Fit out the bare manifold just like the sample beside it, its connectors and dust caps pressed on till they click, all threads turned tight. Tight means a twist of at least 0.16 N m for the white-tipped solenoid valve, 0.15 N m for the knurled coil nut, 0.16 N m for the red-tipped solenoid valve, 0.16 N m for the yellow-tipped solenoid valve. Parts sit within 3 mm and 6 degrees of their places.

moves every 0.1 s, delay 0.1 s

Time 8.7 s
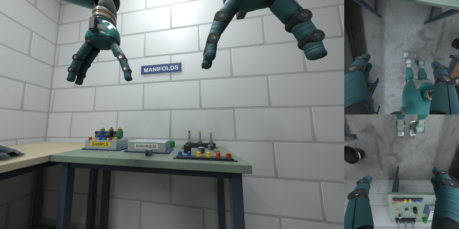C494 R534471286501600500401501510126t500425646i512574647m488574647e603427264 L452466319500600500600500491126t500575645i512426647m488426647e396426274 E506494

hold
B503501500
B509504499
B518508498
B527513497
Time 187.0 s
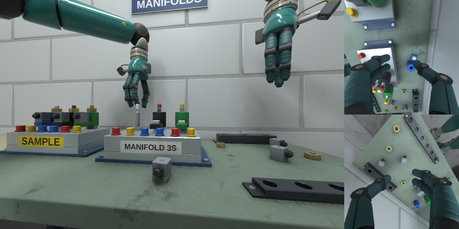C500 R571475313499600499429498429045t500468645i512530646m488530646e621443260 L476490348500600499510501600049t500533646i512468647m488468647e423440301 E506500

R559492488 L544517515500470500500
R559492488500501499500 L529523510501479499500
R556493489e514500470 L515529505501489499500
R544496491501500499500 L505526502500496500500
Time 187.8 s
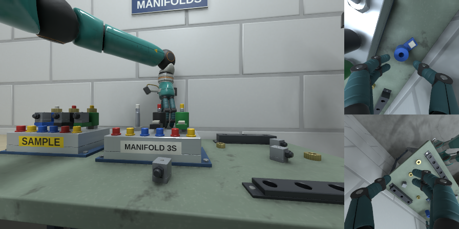C500 R609474305500600500429500430045t500468645i512530646m488530646e632445241 L493506354500600500470500595049t500533646i512468647m488468647e437447306 E506500

hold
hold
hold
L497504499500499500500
L494508498
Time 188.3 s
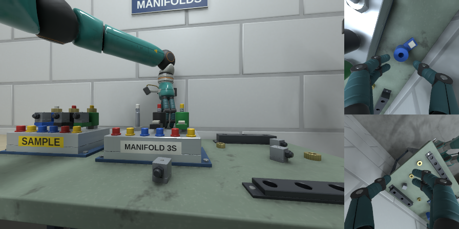C500 R609476305500600500429500430045t500468645i512530646m488530646e632446240 L493506354500600500470500595049t500533646i512468647m488468647e437447306 E506500

L494513498
L497517499t500496500i500505500m500505500
L499517499t500495500
L500512500t500495500i500505500m500505500
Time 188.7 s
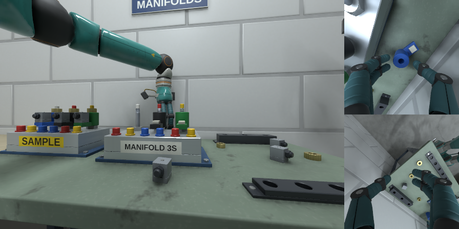C500 R609476305500600500429500430045t500468645i512530646m488530646e632446240 L491511353500600500469500595047t500533646i512468647m488468647e434449306 E506500

L500506500t500495500i500505500m500505500
Lt500494500i500505500m500505500
Lt500495500i500505500m500505500
Lt500494500i500506500m500505500
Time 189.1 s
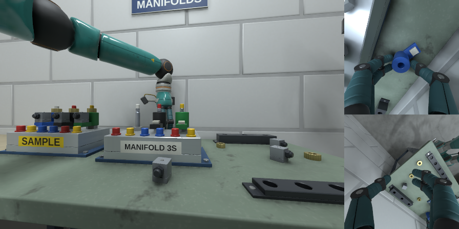C500 R609476305500600500429500430045t500468645i512530646m488530646e632446240 L491515353500600500469500595033t500526646i512475647m488475647e434450306 E506500

Lt500498499i500502499m500501499
Lt500492497i500506498m500506498
Lt500485494i500511496m500510496
Lt500481493i500514496m500514496
hold
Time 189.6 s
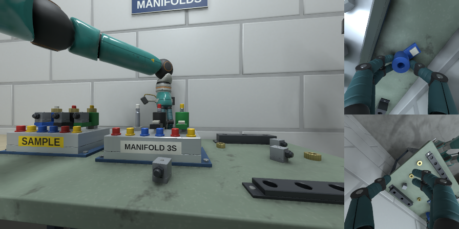C500 R609476305500600500429500430045t500468645i512530646m488530646e632446240 L491515353500600500469500595030t500524645i512477646m488477646e434450306 E506500

L500499500t500483494
L500494500
L500489500
L500486500
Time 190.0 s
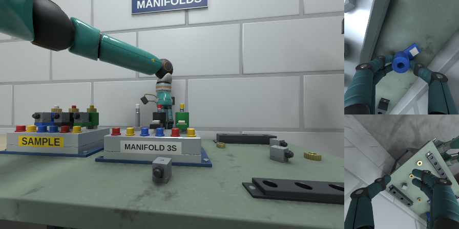C500 R609476305500600500429500430045t500468645i512530646m488530646e632446240 L491513353500600500469500595029t500523645i512477647m488477646e434449306 E506500

L499487500
L500491500
hold
hold
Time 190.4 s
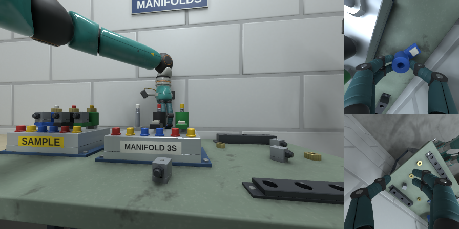C500 R609476305500600500429500430045t500468645i512530646m488530646e632446240 L491509353500600500469500595029t500523645i512477647m488477646e434448306 E506500

hold
L499491500
L499480499500502500500
L498467497500512500500
L497459495500525500500
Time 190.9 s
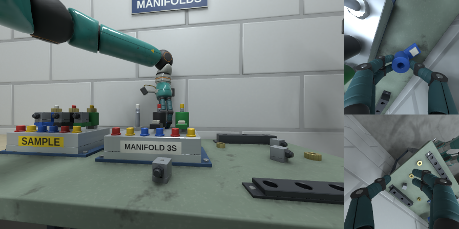C500 R609476305500600500429500430045t500468645i512530646m488530646e632446240 L491504353500600500472500596029t500523645i512477647m488477646e434445305 E506500

L495462493501539500500
L493471490501550500500e492488495
L492481489500554500500e490493496
L493486489500555500500e488497496
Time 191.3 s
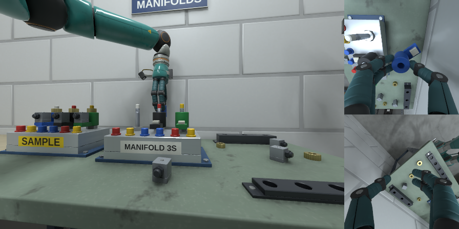C500 R609476305500600500429500430045t500468645i512530646m488530646e632446240 L489489349501600500534500594029t500523645i512477647m488477646e430440302 E506500

L493490489501556501500e489500498
L492491490501555501500e488500497
L492491489500555500500e490501499
L492490489500556500500e489501498
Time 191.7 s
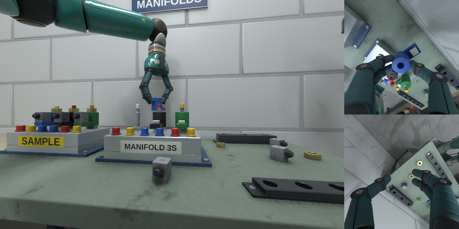C500 R609476305500600500429500430045t500468645i512530646m488530646e632445240 L485484345500600500593500538029t500523645i512477647m488477646e425440302 E506500

L492490489500556500500e489502498
L492491489500555500500e490501498
L492491489500555500500e490500497
L492491489500555500500
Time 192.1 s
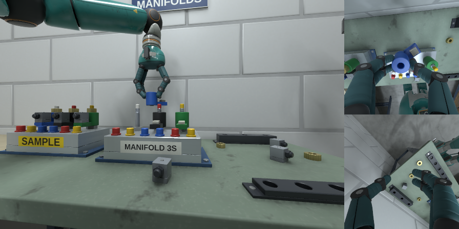C500 R609476305500600500429500430045t500468645i512530646m488530646e632446240 L482481340500600500590500456029t500523645i512477647m488477646e421440300 E506500

L492490489500555500500e491497496
L492490489501555500500e490493494
L492490489501555500500e490494494
L492491489500556500500e491492493
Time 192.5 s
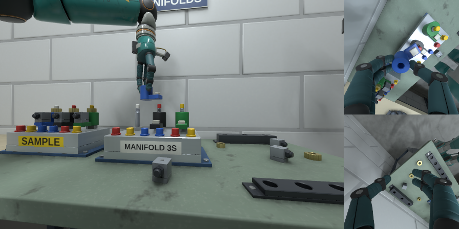C500 R609476305500600500429500430045t500468645i512530646m488530646e632446240 L478476335501600501528500404029t500523645i512477647m488477646e416439298 E506500

L492491490500556501500e492494494
L492492490500554501500e492501497
L493497492500547500500e492503498
L494504494500537500500e492506499
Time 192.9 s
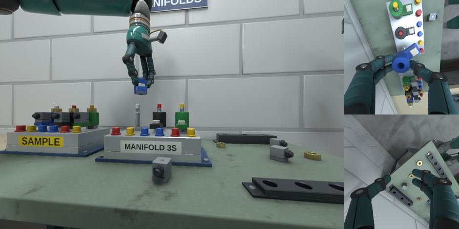C500 R609476305500600500429500430045t500468645i512530646m488530646e632446240 L475473330500600500449500414029t500523645i512477647m488477646e412438296 E506500

L496511496500521500500
L499514499
L501510500
hold
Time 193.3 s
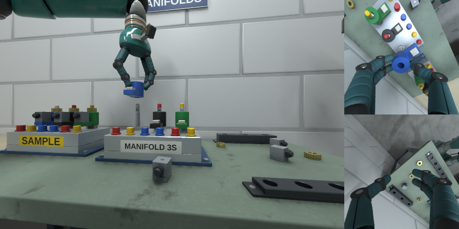C500 R609475305500600500429500430045t500468645i512530646m488530646e632446241 L474478329500600500428500431029t500523645i512477647m488477646e410441297 E506500

hold
hold
hold
L500503500499499500500
L501507499499497499500
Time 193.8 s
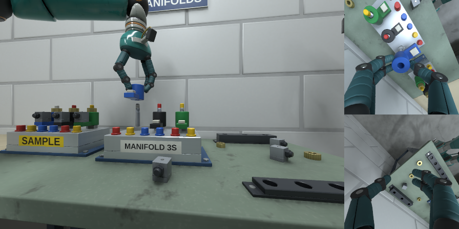C500 R609475305500600500429500430045t500468645i512530646m488530646e632445241 L474478329500600500428500430029t500523645i512477647m488477646e410441297 E506500

L501510499
L500511500
L500513500
L500514500
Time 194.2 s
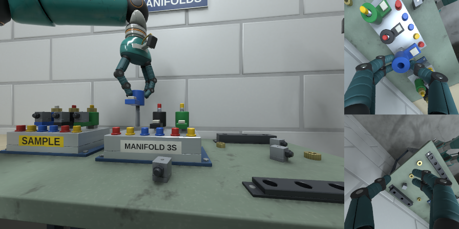C500 R609475305500600500429500430045t500468645i512530646m488530646e632446241 L474484329501600499430500428029t500523645i512477647m488477646e409444297 E506500

L500518500
L500522500i500514495
L500522500
L500519500
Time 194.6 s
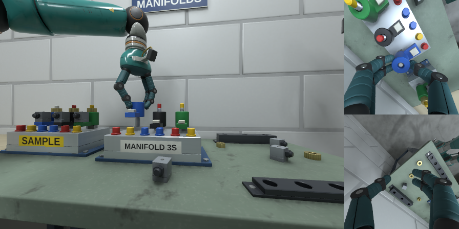C500 R609475305500600500429500430045t500468645i512530646m488530646e632446241 L474493329501600499430500428029t500523645i512477646m488477646e407448298 E506500

L500514500e498503500
L500509500t500488496i500511497m500510497
L500504500t500496499i500504499m500503499
Lt500501500i500499500m500499500
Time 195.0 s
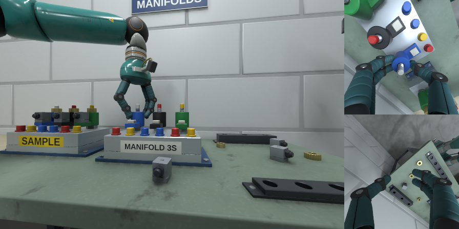C500 R609476305500600500429500430045t500468645i512530646m488530646e632446241 L474498329501600499430501428030t500524645i512477647m488477646e407449298 E506500

Lt500502500i500498500m500498500
Lt500503500i500497500m500497500
Lt500504500i500496500m500496500
Lt500507500i500493500m500493500
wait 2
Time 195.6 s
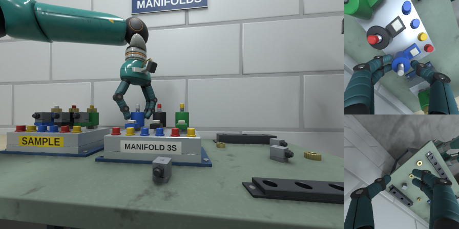C500 R609476305500600500429500430045t500468645i512530646m488530646e632446240 L474498329501600499430500428043t500531645i512470647m488471647e407449298 E506500

Lm500498500
Lt500501500
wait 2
R496505498500496500500t500504500i500495500m500495500 L500491500
R492510495500492500500 L499481500
R485519491500484500500t500504500i500495500m500495500 L493470499500495500500t500496500i500503500m500503500
